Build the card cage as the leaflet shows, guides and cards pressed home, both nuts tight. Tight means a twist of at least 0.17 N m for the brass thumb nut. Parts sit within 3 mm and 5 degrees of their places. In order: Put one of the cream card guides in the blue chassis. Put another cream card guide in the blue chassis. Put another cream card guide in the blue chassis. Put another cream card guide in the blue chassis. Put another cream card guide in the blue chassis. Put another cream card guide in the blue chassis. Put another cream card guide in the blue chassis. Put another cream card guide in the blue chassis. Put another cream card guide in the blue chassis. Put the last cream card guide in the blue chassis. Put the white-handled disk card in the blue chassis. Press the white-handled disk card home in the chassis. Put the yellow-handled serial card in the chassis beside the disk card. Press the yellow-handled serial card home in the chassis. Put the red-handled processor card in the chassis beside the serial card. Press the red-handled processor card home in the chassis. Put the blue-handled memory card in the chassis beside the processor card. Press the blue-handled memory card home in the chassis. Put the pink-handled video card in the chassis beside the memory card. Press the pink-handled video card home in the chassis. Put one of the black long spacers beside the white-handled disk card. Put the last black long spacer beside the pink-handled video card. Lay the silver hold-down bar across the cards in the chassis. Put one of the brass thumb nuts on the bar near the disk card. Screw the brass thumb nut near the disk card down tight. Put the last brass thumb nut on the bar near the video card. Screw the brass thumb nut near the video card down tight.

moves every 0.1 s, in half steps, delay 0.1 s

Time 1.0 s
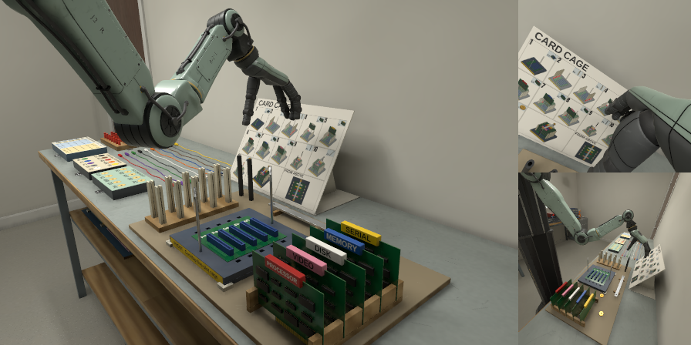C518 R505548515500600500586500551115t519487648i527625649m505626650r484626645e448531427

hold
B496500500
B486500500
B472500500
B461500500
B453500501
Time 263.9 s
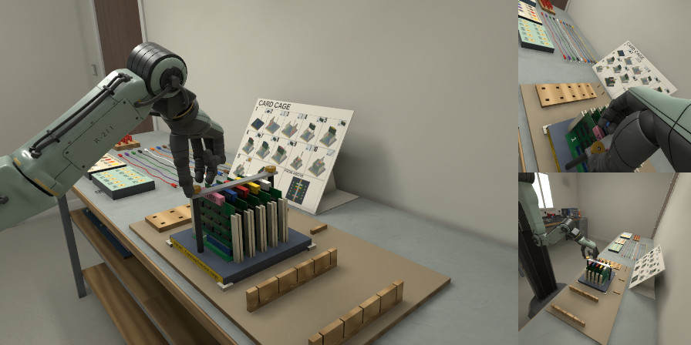C518 R466564435501600504530496595047t521521650i531586650m508586650r487548580e398549361

R483500520t501506499
R489500524t500508499
R500500527t500508499
R512500527t499509499
R522500521t498508499
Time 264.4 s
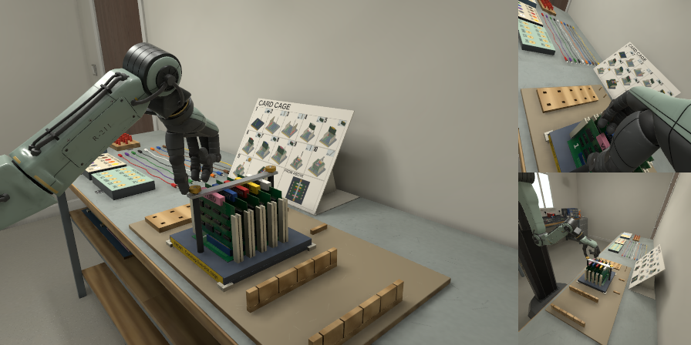C518 R464564440501600504530496595045t522522649i531586650m508586650r487548580e398548362

R527500510t496506499
R528500499t494503499
R527500488t493500500
R520500480t495497500
R508500476t497495501
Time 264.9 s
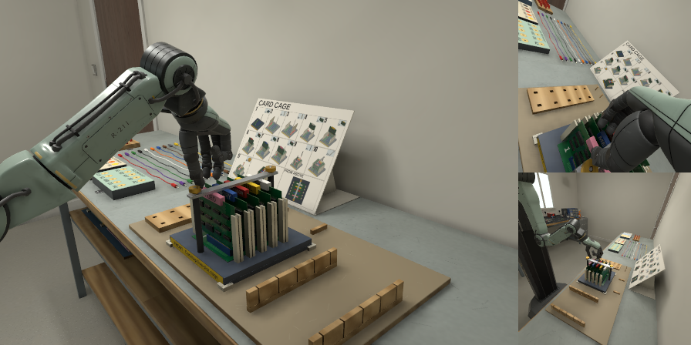C518 R471564441501600504530496595034t519534647i531586650m508586650r487548580e403548365

R499500474t498493501
R488502476t500492501
R480502480t502491501
R474502488t504490502
R470502500t507492502
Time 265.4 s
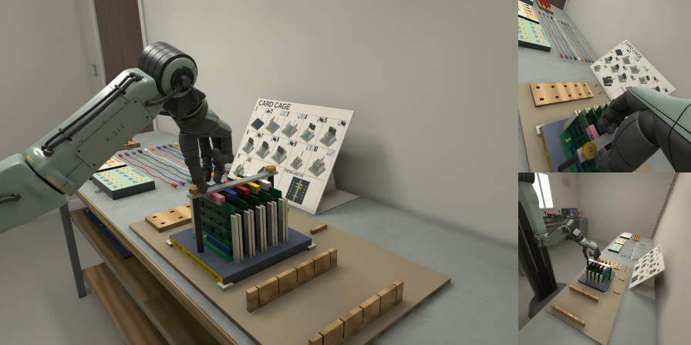C518 R469564435502600504530496595041t513526648i531586650m508586650r487548580e399548362

R472500511t508496501
R480500520t507501500
R488500526t504504500
R500500527t502506500
R512500524t500506499
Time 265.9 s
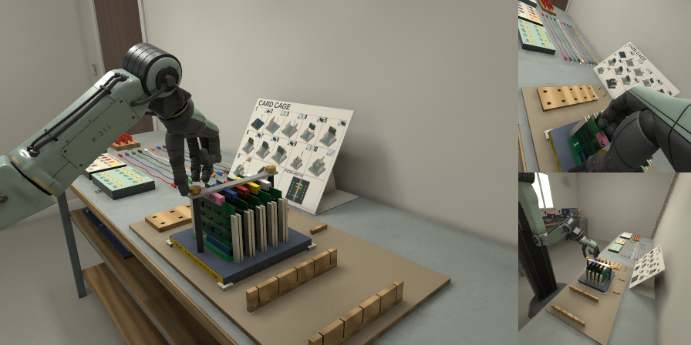C518 R464564439501600504530496595047t523520649i531586650m508586650r487548580e398548362

R520500517t498507499
R526500509t496507499
R530500500t494506499
R530500490t490505499
R524500478t488500500
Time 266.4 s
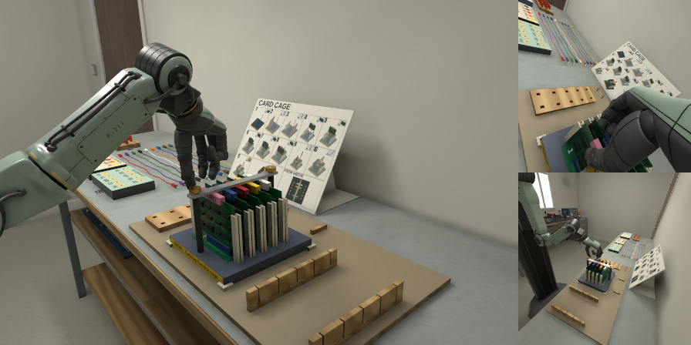C518 R469565443501600504531496595037t526530648i531586650m508586650r487548580e402548365

R513500472t490496500
R502502471t493493501
R488500473t497491501
R480500480t500493501
R476502489t503493501
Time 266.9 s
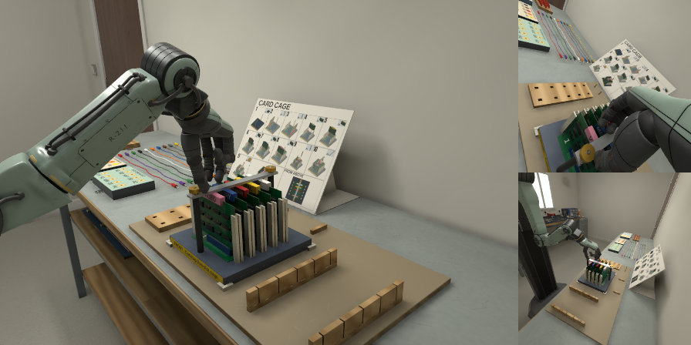C518 R470564436501600504530495595039t512528648i531586650m508586650r487548580e400548362

R478502496t506495501
R487500500t508498501
Rt508501501
Rt505502500
Rt504504500
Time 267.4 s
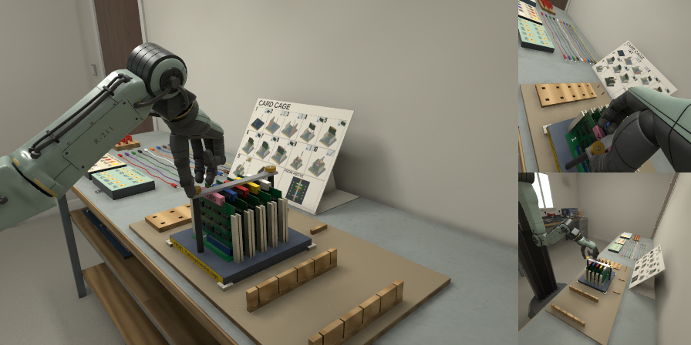C518 R466565435502600504530496595047t518521649i531586650m508586650r487548580e398549361

R495500504t503505499
R486500512t502506499
R483500520t502507499
R488500526t501508499
R501500528t500508499
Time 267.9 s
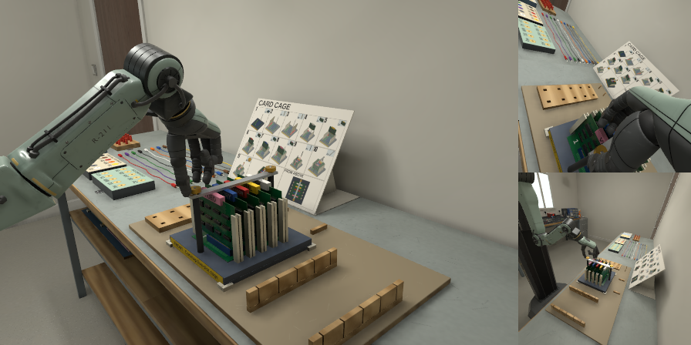C518 R464565438501600504530496595046t522521649i531586650m508586650r487548580e397549361

R512500527t499508499
R520500520t497507499
R526500509
R528500499t495502500
R527500488t494499501
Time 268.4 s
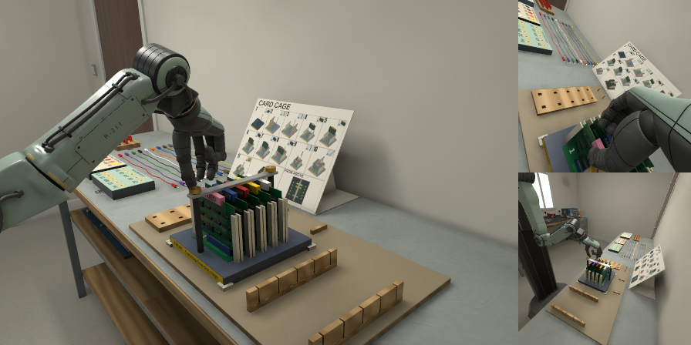C518 R468565443501600504530496595036t523531648i531586650m508586650r487548580e402548365

R519502484t494497501
R509500492t496494501
R502500497t497492501
Rt499491501
Rt499491501
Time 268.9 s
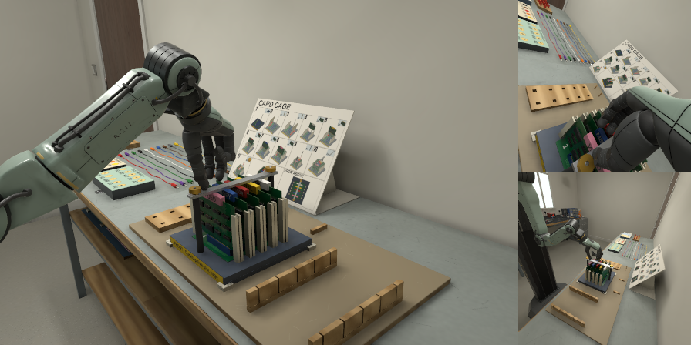C518 R471565441501600504530496595036t517532648i531586650m508586650r487548580e403548365

Rt500490501
Rt501490501
R498500489t502490501
R498500479t503491501
R490502473t504490501
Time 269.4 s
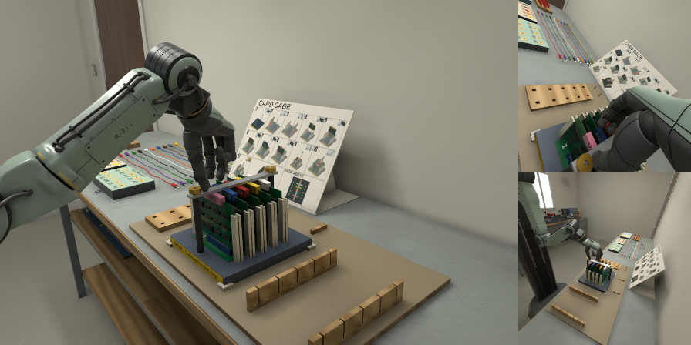C518 R472565440502600504530496595040t516528648i531586650m508586650r487548580e403548364

R482502474t505491501
R476502482
R473500492t506498500
R480500500t503503500
Rt499506500
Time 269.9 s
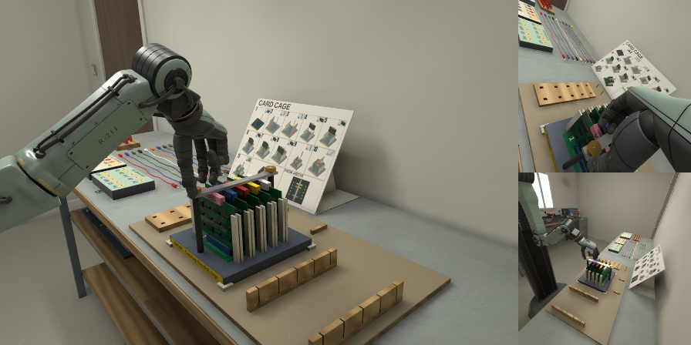C518 R467565435501600504530496595049t521518649i531586650m508586650r487548580e398548361

Rt498506500
Rt498507499
Rt498504499i500499500m500499500
R499498494t498502499i500495500m500495500
R498496486500496500500
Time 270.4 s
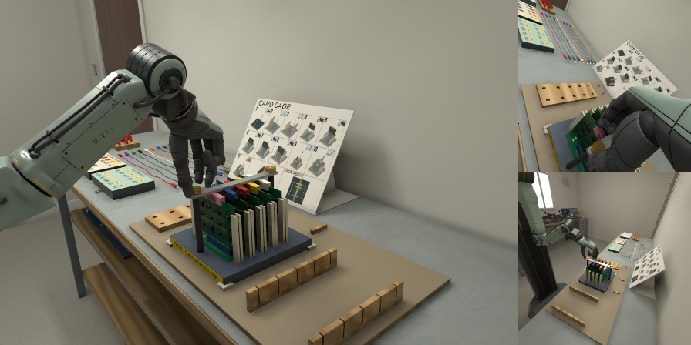C518 R466565435501600504530496595045t521522649i531586650m508586650r487548580e397549360

R497496480500488503500i500495500m500495500
R496500479501482506500t500509499i499496499m500497499r500500499
R498506486501488506500t500501500i500499500m500499500r500500501
R501512496t500502500i500499500m500499500r500500501
Rt500503500
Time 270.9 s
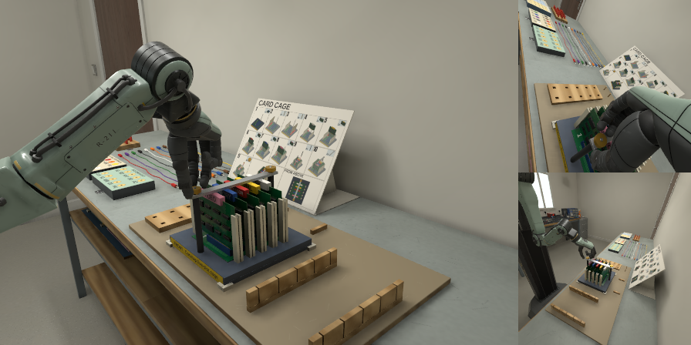C518 R465565431498600505521496598033t520528648i531579650m508580649r487548579e398549360

R499502502t500504500
Rt500504500r500500499
hold
Rt501517496i499491498m500492498r500500497
Rt503529491i498484496m500486495r500500496
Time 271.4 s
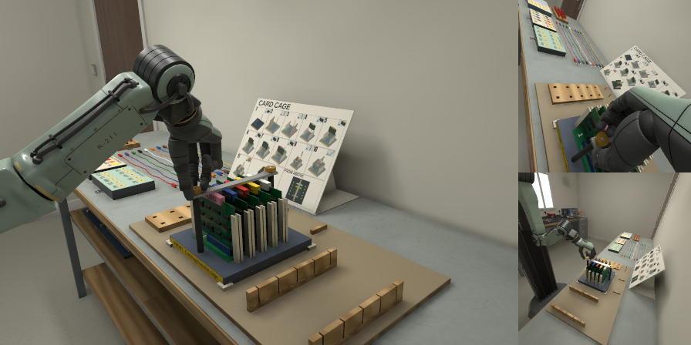C518 R465566431498600505521496598024t520534648i531577649m508578649r487548579e398549360

R500502500t505542482i497477492m499479491
Rt505540481i497479492m499481491r500500496
Rt505540480i496477491m499480491r500500497
R499500502500520500500t505540480m499480491r500500497
R499500502500548500500t504538481r500501497
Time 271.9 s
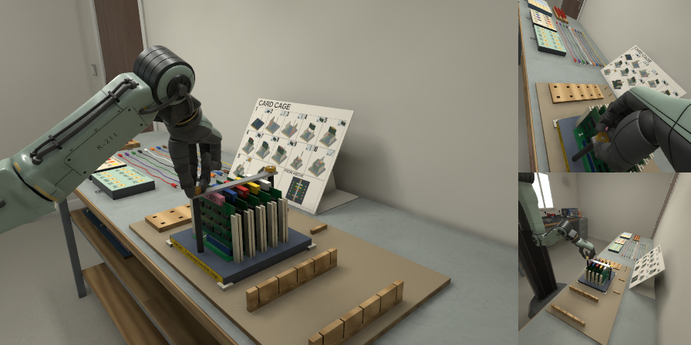C518 R465566431498600505527496596012t522541646i530573649m507572648r487548573e396549359

R497500500498560499500t503538482m500482492r500501497
R497500500498564499500t501539481r500501497
R497500500500564500500t501537482r500501497
R497500500500564500500t501535484i497479492m499483492
R499500502500564500500t502533485i497481493m499483492r500501498
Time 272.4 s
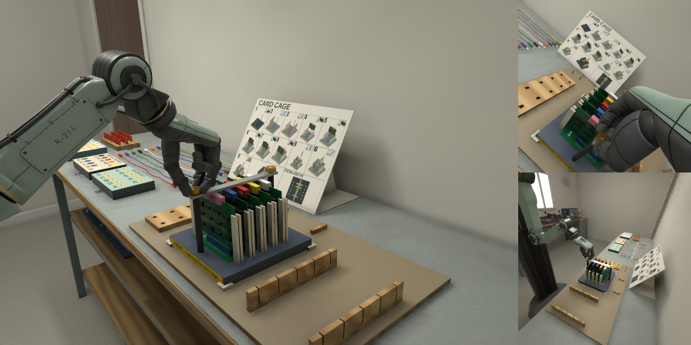C518 R465566431500600505577497564012t521541647i531573649m508572649r487550569e388549354

R499500502500562500500t501531486i497482493m499484492r500502499
R499500502498562499500t501530487m500485493
R500500500498564499500t500525490i497485495m500487494r500501499
R502500501500564500500t500518493i497489496m500490495
R500500500500564500500t500518494m500490496
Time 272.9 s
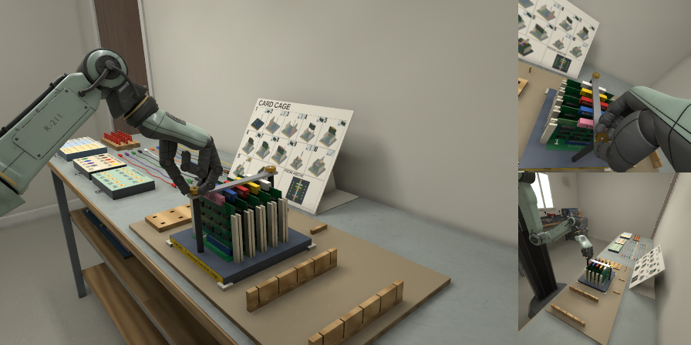C518 R465566431504600504599496515013t519541647i532572649m507573649r487552567e390549355

R501500498499562502500t502518494i497490497m500490496
R501500498499562502500t504524491i497488495m500486494
R500500497499542502500t505533486i497484493m500483492r500500501
R501500496499516502500t507539482i496480492m500480490
R499500494t508540480i496480491m499478489
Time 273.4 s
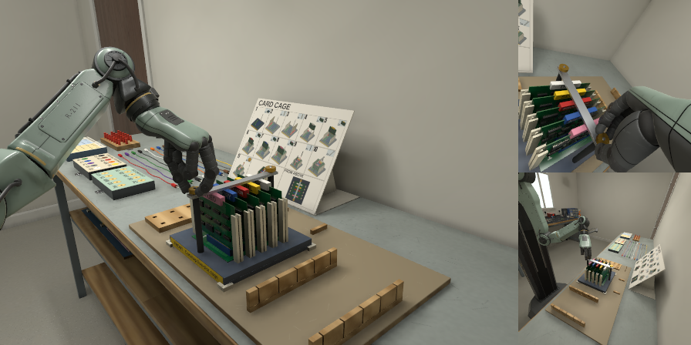C518 R465566432505600502594496467013t517540647i531571649m508574649r487552567e397548368

Rt509543479i496478491m498476488
Rt508536484i497481493m498480491
Rt503515496i498492498m502491497
Rt499499500i499501500m505505501
Rt498498500
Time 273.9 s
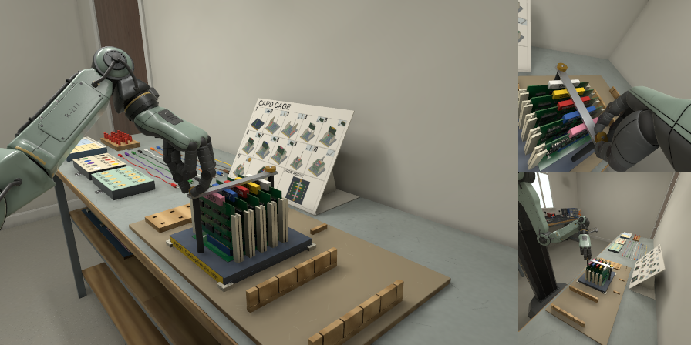C518 R464566431505600502594496466011t518541647i533572650m505570649r487552568e397548368

Rt498498499i498500499m502504500
Rm501502500
Rt500499499i499502499m501503500
Rt500498500m501503500
R500500500500498500500m501502500
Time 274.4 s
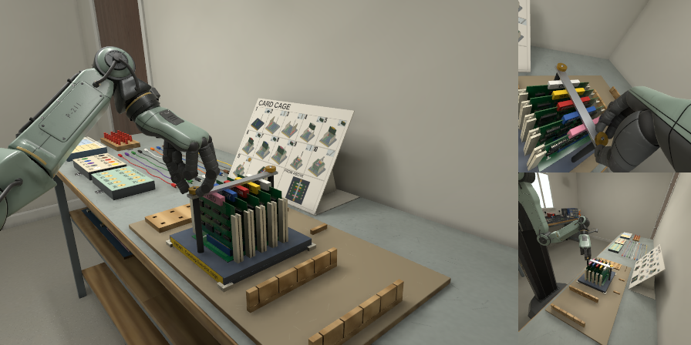C518 R465566431504600502594496467020t517537646i532575649m508577649r487552568e397548368

R500500500500476500500t500499500i499500500
R500498497500448500500
R500496497500434500500
R500496497501430498500
R501498498503430500500i500499500
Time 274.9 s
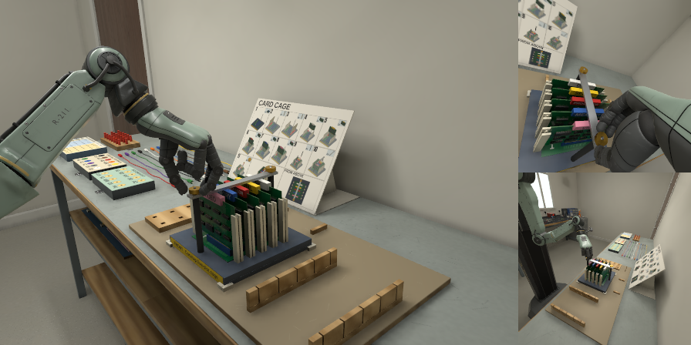C518 R465565431503600502600497505022t517536646i531576649m509578649r487552568e393549360

R501500498502432501500
R501498498501436498500
R501500498501436498500i500498500
R501500498502436501500
R501500498502438501500
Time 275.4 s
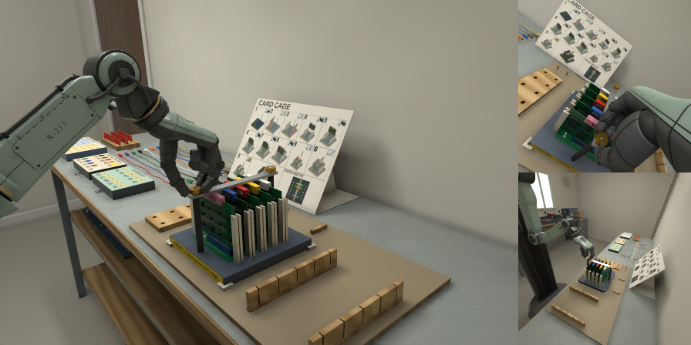C518 R465565431501600504577497564022t517536646i531576650m509578649r487552568e388549353

R503500500503436500500
R503502500500434500500i500498499m499499500
R503502500500444500500
R501502498500470500500
hold
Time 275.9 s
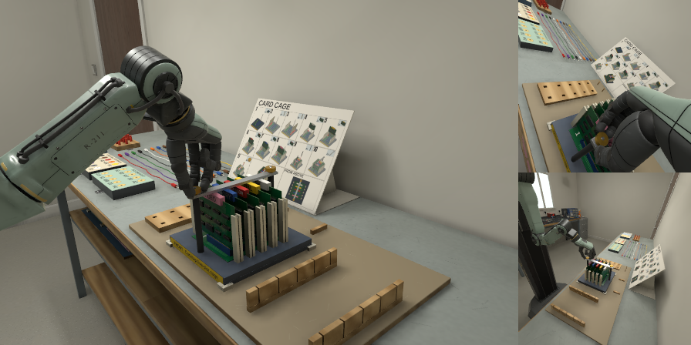C518 R465566431499600505531496595021t517536646i531575649m508577649r487552568e395549359

R498500499
Rm501501501
Rt503497502i500502501m500499501r500496512
Rt503501502m500497501
Rt502505502i499502501m500496501
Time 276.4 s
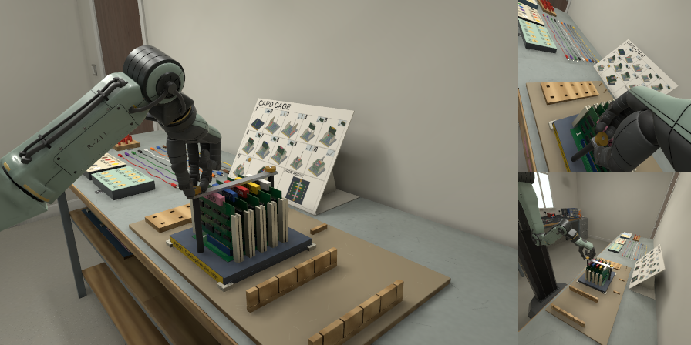C518 R465565431499600504530496595023t519534648i531577650m508576650r487548577e395549359

Rt501503501m500499500
Rt500504500m500501500
Rt501513496i499492498m499493497r500500499
Rt504531487i498483494m499483493r500500497
Rt506545477i497476490m498475488r500500496
R500502500499506502500t507545476r500500496
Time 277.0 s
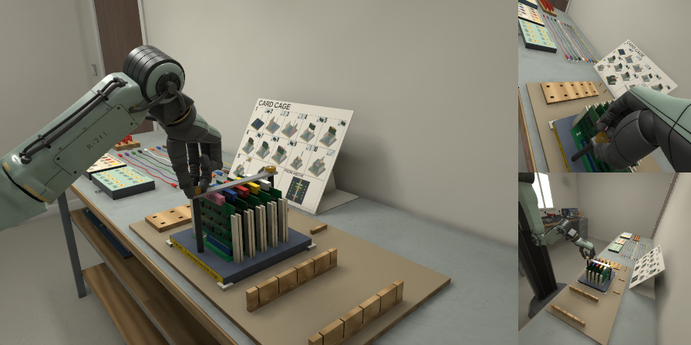C518 R465566431499600504530496595015t519541648i530575650m508574649r487548578e395549359

R500500500499520502500i497477491r500500497
R499500502500532500500t508543477r500500497
R499500504501536498500i495474490m503487494r500501497
R498500506501538498500t508539480i494475490m503489495r500501497
R498500506500538500500t509536483i494477491m503490495r500501497
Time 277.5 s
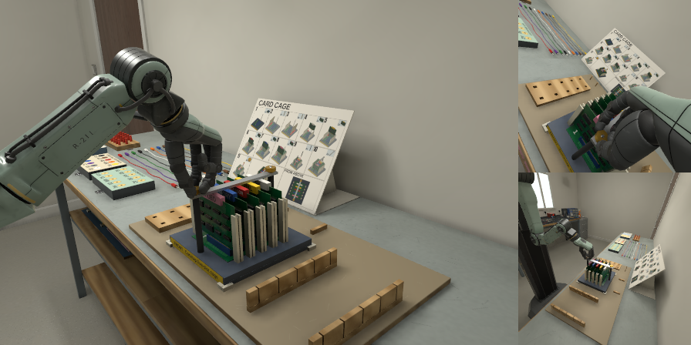C518 R465566430499600504549497587007t516544646i533575649m504566646r487548573e391549357

R496500505500538500500t511532485i495481493m502490495r500501497
R498500506500538500500t512528488i495483493m501490495r500501497
R499500504500538500500t513524491i495485495m501490496r500501498
R499500504500540497500t515521492i494486495m500490496r500502499
R500500503500540497500t516521493
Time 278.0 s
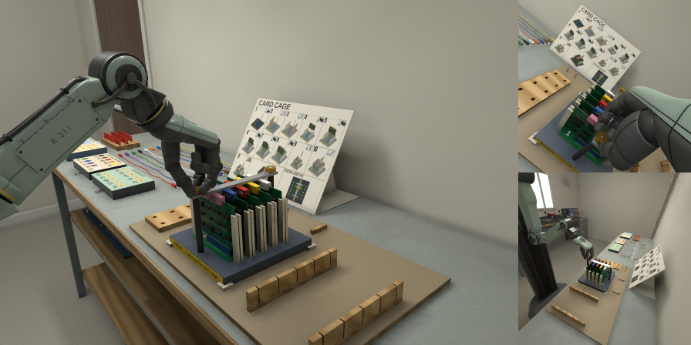C518 R465566430500600505576497565008t511545646i534573649m507572648r487550568e388549354

R502500504498540499500t518521493
R504500501498536499500t516524490i494486494m501486495
R503502500500520500500t511530487i496485493m501482492
Rt509532486i496483493
Rt509535484i496481493m500482492
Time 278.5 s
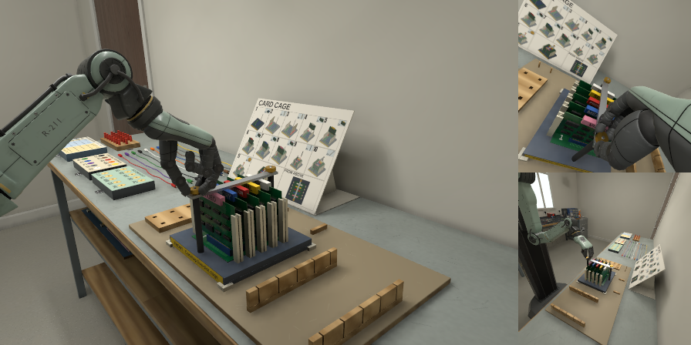C518 R465566431502600504591496541012t519542647i532573649m507573649r487552568e388549353

R502500501t509537482i496480492m499481491
R502500501500506500500
R502502501500520500500t509536483m499482492
R502500501500530500500t509534484i495481492
R502500501500534500500
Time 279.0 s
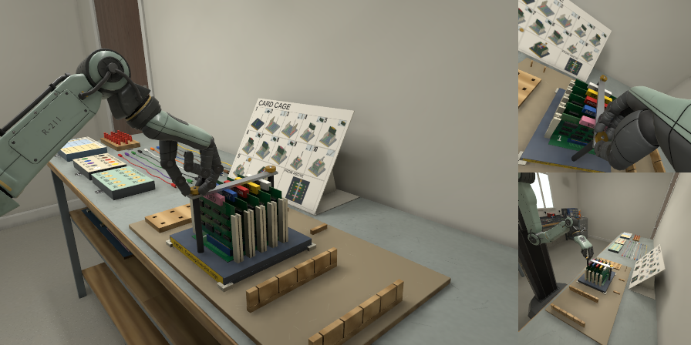C518 R464566431503600504596496529011t518542647i533572649m509574650r487552568e389549354

R502502501500536500500t511532486i495483493m498483492
R503502500500536500500t512531487i495485494m499484493
R501502498500536500500t514530487m499483492
R501502498500536500500i495486494
R503502500499534502500t513529488
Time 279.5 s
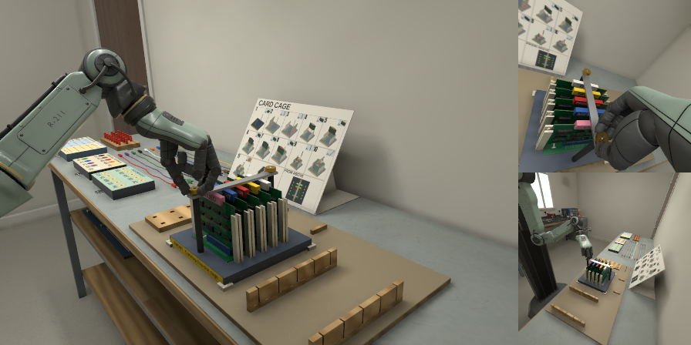C518 R464566431504600504600496497012t518542647i532572649m508574649r487552568e393549359

R501500498499534502500t512531487i496484494
R503500500500534500500t509534485i496481493m499484493
R503502500500534500500t510535484i496481492
R501502498500530500500t511534484m499483492
R501502498500518500500t513533485i496483493
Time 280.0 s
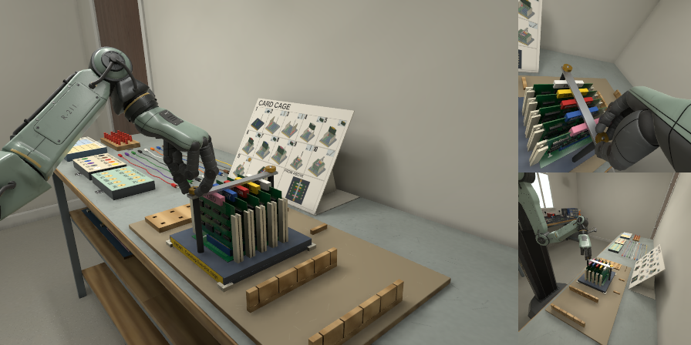C518 R465566432505600502595496469012t516542647i531572649m507574650r487552568e396548367

R501502496
Rt516534484
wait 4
Rt516535484i496482493m500481491
hold
Rt511524491i497488495m500487494
Rt502506499i499497499m499497499
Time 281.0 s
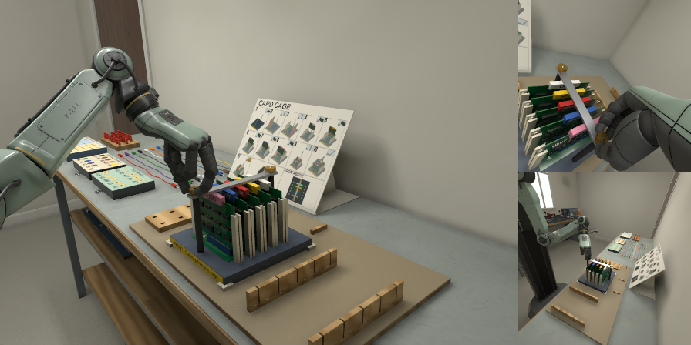C518 R465566432505600502594496467013t517541647i531573649m509573649r487552568e397548368

Rt499500500i500499500m499500500
Ri500499500m499501500
Rt500500499i500500499m499501500
Rm500502500
Rt501497499i499503499m500504500
R500500500t502491500i499508500m500507500r500498504
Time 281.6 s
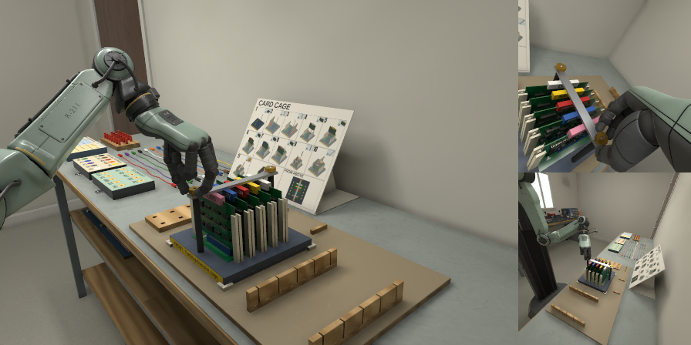C518 R465566431505600502594496466018t515539647i532575649m507576650r487552568e397548368

Rt504486501i499514501m500510500r500499506
Rt503487501i500514501m501511500r500499506
Rt502489501i500512501m501511500r500499506
Ri500506500r500498505
Ri500502500r500498505
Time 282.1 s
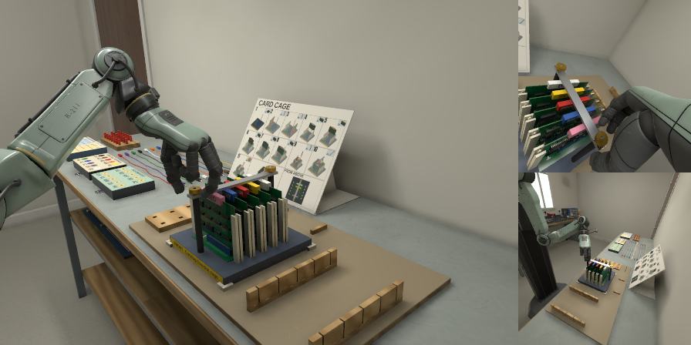C518 R465566431505600502594496466051t519522648i531593650m508591650r487550576e397548368

Rt500498500i500499500
R500492500
R500472500
R502452501499498502500
R503440502499490502500
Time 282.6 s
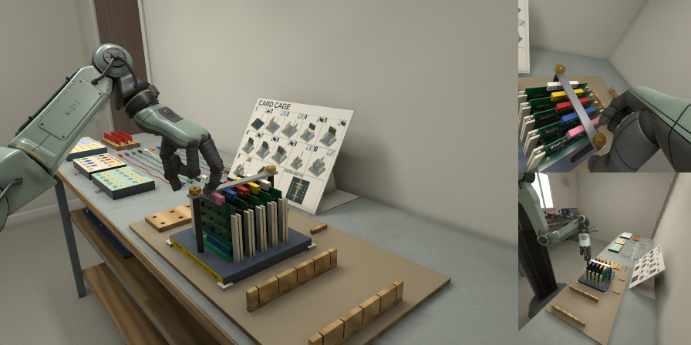C518 R465562431505600502594496466055t519519648i531593650m508593650r487548580e398548370

R506442505498480499500
R511456508497464500500
R516472512499452502500
R519484512499448502500
R517490510499448502500
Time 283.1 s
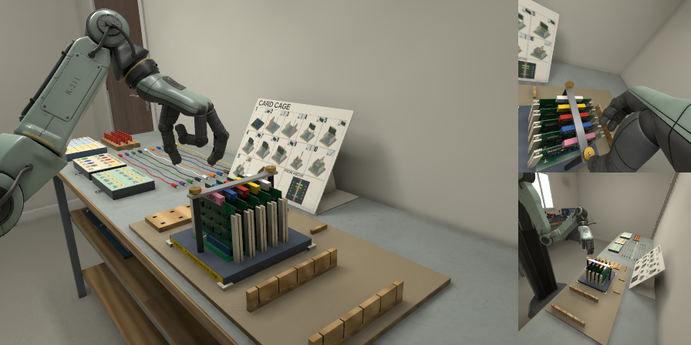C518 R467550434503600502600497497055t519519648i531593650m508593650r487548580e401547372

R516490512499448502500
R518490513500446500500
R518490513500446500500
R516490512499448502500
R518492513499448502500
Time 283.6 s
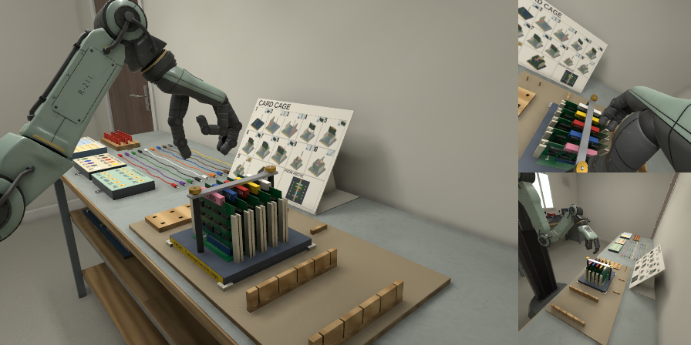C518 R472547437501600501588499547055t519519648i531593650m508593650r487548580e405547371

R516492512499452502500
R513492510500462500500
R508496506500472500500
R503498502500486500500
hold
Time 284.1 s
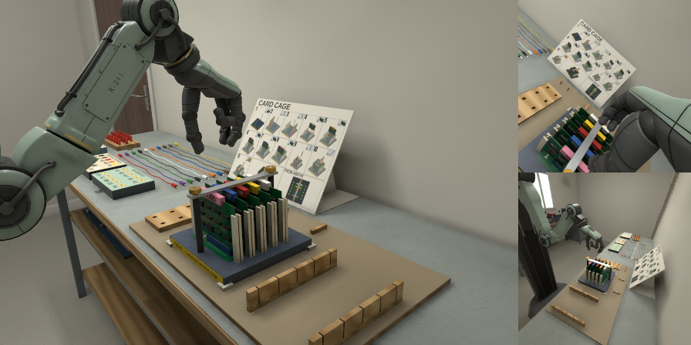C518 R476545440501600500565500576055t519519648i531593650m508593650r487548580e411546373

hold
hold
hold
hold
hold
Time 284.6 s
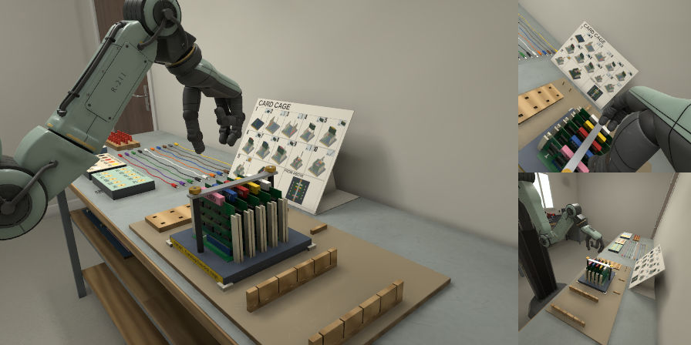C518 R476545440501600500565500576055t519519648i531593650m508593650r487548580e411546373

hold
hold
hold
hold
hold
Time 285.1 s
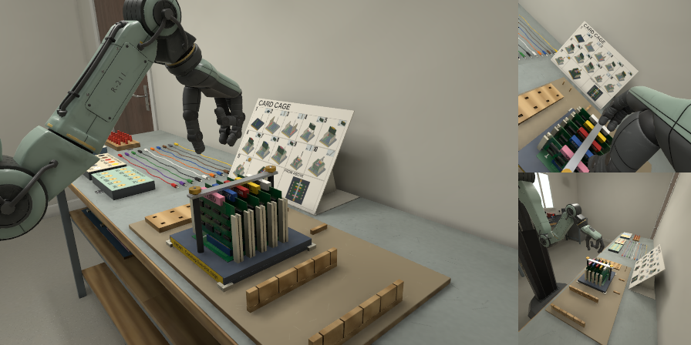C518 R476545440501600500565500576055t519519648i531593650m508593650r487548580e411546373

done
